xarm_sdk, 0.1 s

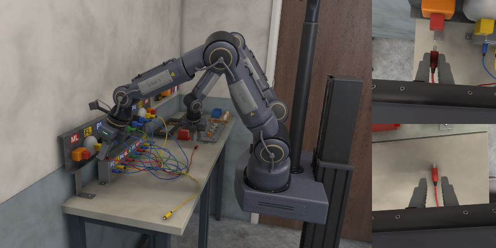R 416 -277 59, 0 -41 -91, -100 0 0, 24. L 588 319 174, 41 0 -91, 0 -100 0, 12. Base. Camera 81 1189 571, 24 -93 -28, -96 -26 3
right.set_servo_cartesian([415.9, -277.1, 59.1, 179.9, -24.0, -89.8])
right.set_gripper_position(182)
left.set_servo_cartesian([588.2, 319.1, 174.3, 179.9, -24.0, 0.0])
left.set_gripper_position(94)
base.move(0.0, 0.0, 0.0)

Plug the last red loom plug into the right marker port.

right.set_servo_cartesian([414.9, -277.0, 57.4, 179.8, -24.0, -90.6])
left.set_servo_cartesian([587.9, 319.1, 174.6, 179.9, -24.0, 0.0])
left.set_gripper_position(0)
base.move(0.2, 0.0, 0.0)
